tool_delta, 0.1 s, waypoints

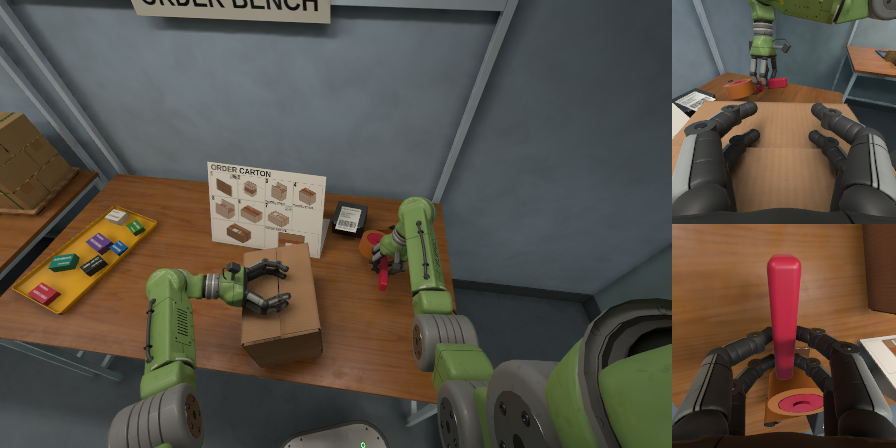R 148 773 471, -21 98 -1, -96 -20 19, 15, tips 18 -15 145, 18 16 146, -18 15 146, -18 -16 146. L -135 662 348, 94 30 17, 18 0 -98, 59, tips 18 38 146, 18 -38 146, -18 -37 147, -18 39 147. Base. Camera 892, 0 77 64, 100 0 0

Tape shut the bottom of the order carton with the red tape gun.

R499558460487516519485t500525487i500461476m500461476r500539476 L494501501500498500499t500501500i500500500m500505500r500486498 B500500500
